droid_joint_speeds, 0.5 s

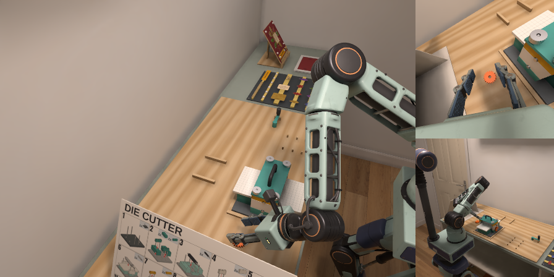R joints 5 58 62 126 -112 80 -39, 479 235 909, 67 -15 -73, -27 -96 -5, 59. Torso joints 376. Base. Camera 338 681 1657, 35 -67 -65, -90 -43 -4

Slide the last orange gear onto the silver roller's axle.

[-0.09, 0.06, -0.10, -0.03, -0.07, 0.05, 0.00, 0.57, -0.001, 0.000, 0.000, 0.000]
